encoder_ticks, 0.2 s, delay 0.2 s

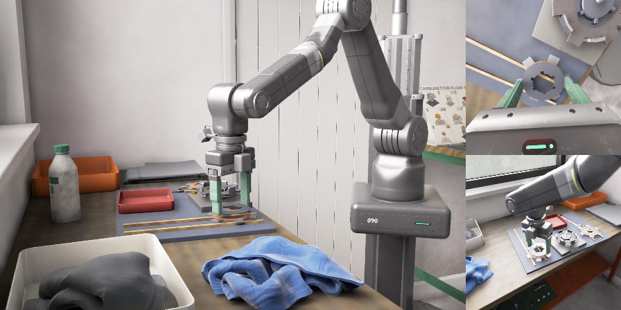R joints 33 48 68 0 64 -96, 515 -379 45, -1 0 -100, -89 46 1, 80. Torso joints 310. Camera 1455 -118 312, -95 -26 -16, -26 97 -1
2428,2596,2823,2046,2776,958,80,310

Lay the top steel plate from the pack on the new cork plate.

2428,2598,2825,2046,2771,958,70,310
